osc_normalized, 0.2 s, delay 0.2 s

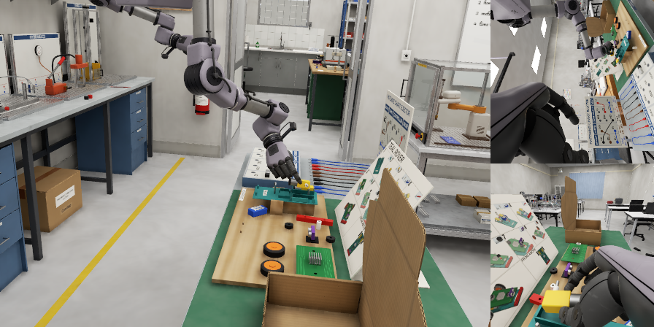R 252 -457 129, 32 -50 -80, -75 -65 11, 9, tips 15 30 124, 22 63 125, 5 46 62, -12 43 56, -28 40 51. L 397 311 430, 75 -44 -50, 33 90 -30, 23, tips 15 -20 124, 23 -73 126, 5 -43 74, -11 -40 66, -27 -37 59. Base. Camera -695 -1337 597, 61 73 -31, 78 -62 6

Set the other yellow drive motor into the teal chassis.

[0.012, -0.012, -0.047, -0.004, 0.005, -0.037, 1.00, 0.000, 0.000, 0.000, 0.000, 0.000, 0.000, 0.000, 0.000, 0.000, 0.000, 0.000, 0.000, 0.000, 0.000, 0.000, 0.000, 0.000, 0.000, 0.000, 0.000, 0.000, 0.53, 0.000, 0.000, 0.000, 0.000, 0.000, 0.000, 0.000, 0.000, 0.000, 0.000, 0.000, 0.000, 0.000, 0.000, 0.000, 0.000, 0.000, 0.000]
